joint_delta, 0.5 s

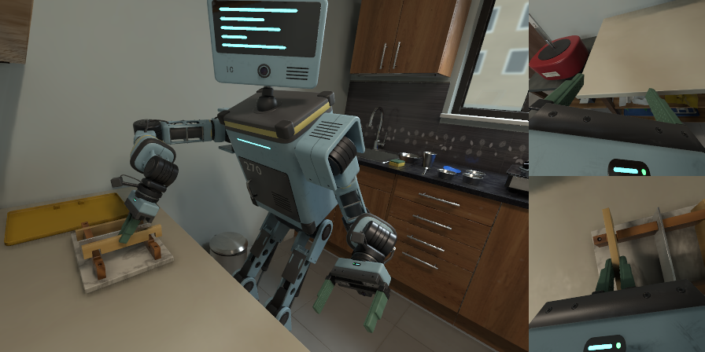R joints 114 22 -100 104 -128 78 90, 566 -57 896, 54 -1 -84, -3 -100 0, 11. L joints -11 2 52 144 55 -54 131, 308 471 890, 90 15 -41, -4 -91 -42, 110. Torso joints 409. Base. Camera 710 636 1300, -66 -69 -31, -74 67 7

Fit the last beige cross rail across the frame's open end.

R476496477485472472513489 L501500499500498499501500 B500500500
